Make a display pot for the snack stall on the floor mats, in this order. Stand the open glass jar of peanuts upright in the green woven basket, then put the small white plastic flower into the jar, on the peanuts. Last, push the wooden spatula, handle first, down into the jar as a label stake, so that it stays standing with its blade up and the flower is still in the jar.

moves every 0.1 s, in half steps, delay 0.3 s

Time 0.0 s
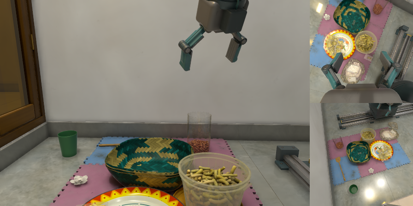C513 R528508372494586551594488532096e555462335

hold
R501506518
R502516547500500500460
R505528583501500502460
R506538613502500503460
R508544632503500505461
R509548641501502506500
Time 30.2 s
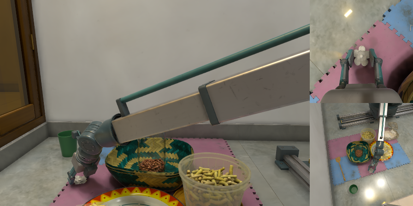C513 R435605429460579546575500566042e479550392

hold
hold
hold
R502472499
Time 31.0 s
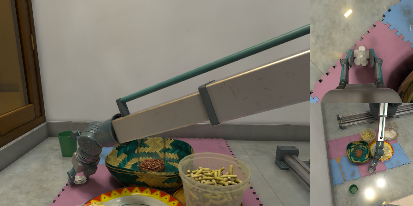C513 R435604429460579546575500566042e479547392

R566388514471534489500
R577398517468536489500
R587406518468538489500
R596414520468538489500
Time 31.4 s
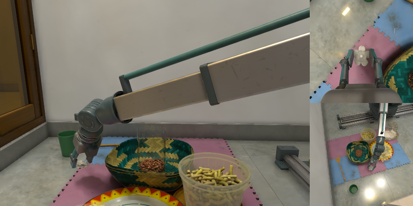C513 R439588430465583544580502560042e480533394

R603420521467540487500
R605428521467540487500
R609432524467540487500
R614440524467538487500
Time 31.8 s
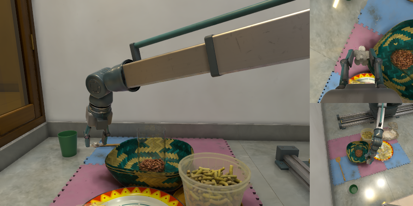C513 R455571433480592532592507539042e488511403

R617446526467538487500
R622454526467538487500
R619462525468536489500
R608480522474528492500
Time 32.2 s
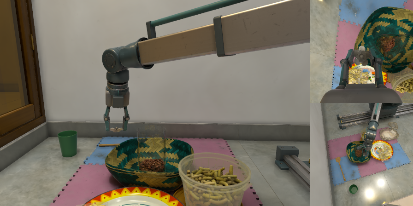C513 R470561436490598520598506519042e495502411

R590496519483520494500
R559504514
hold
hold
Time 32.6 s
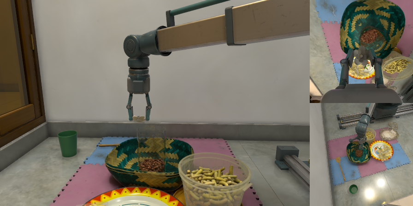C513 R491555441499600502600501498042e511495424

hold
R500502500
hold
hold
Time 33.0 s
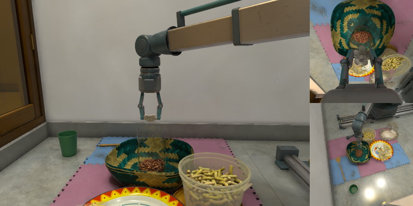C513 R496555442500600500600500494042e514495425

hold
hold
hold
hold
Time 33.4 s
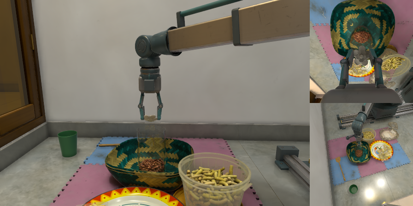C513 R496555442500600500600500495042e514495425

hold
hold
hold
hold
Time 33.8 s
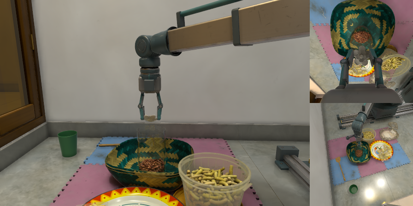C513 R496555442500600500600500495042e514495425

hold
R500504500
R500522500
R500546500
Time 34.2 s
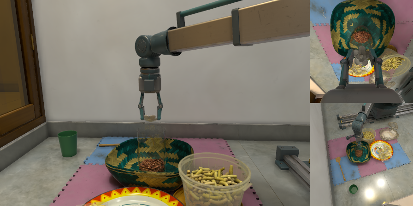C513 R496555442500600500600500495042e514495425

R501568502
R501578502
R501582502
R500584500
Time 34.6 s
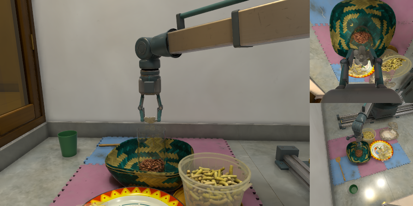C513 R496559442500600500600500495042e514500425

R500584500
R500584500
R500580500
R500572500
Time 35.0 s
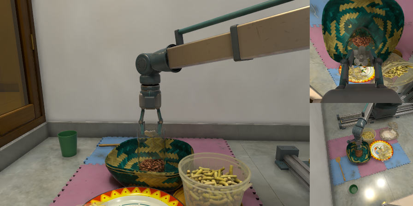C513 R496571442500600500600500495042e514509426

R500556500
R500540500
R500522500
hold
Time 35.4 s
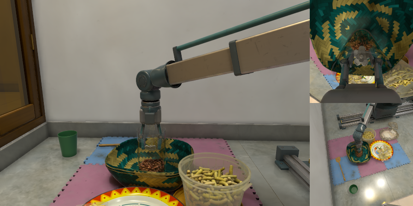C513 R496584442500600500600500495042e514520426

hold
R500502500
hold
hold
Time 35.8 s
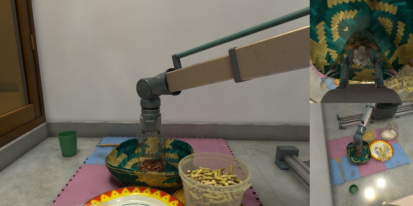C513 R496589442500600500600500495042e514525426

R500500500500500500508
hold
hold
hold
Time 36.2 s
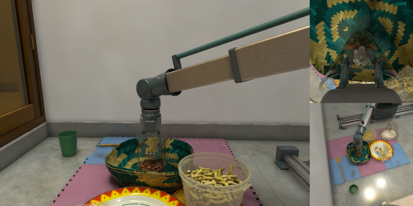C513 R496589442500600500600500495042e514525426

hold
hold
hold
hold
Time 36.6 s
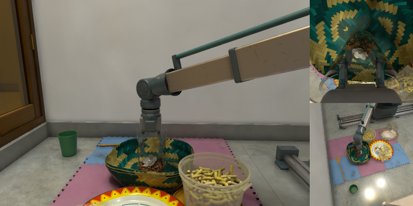C513 R496589442500600500600500495051e514525426

hold
hold
hold
hold
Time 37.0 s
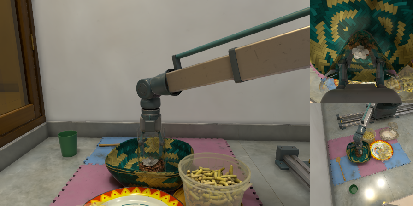C513 R496589442500600500600500495050e514525426

hold
hold
hold
hold
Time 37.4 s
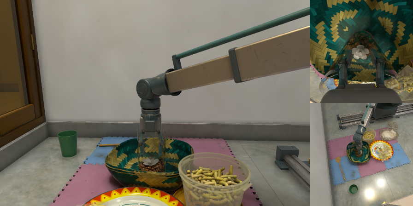C513 R496589442500600500600500495050e514525426

hold
hold
hold
hold
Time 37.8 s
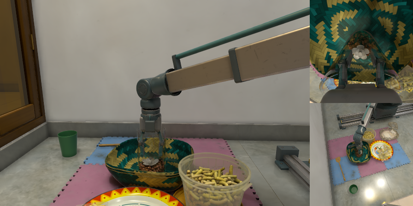C513 R496589442500600500600500495050e514525426

hold
hold
hold
hold
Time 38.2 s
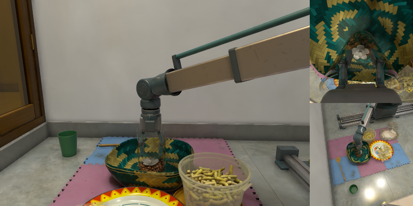C513 R496589442500600500600500495050e514525426

hold
hold
hold
hold
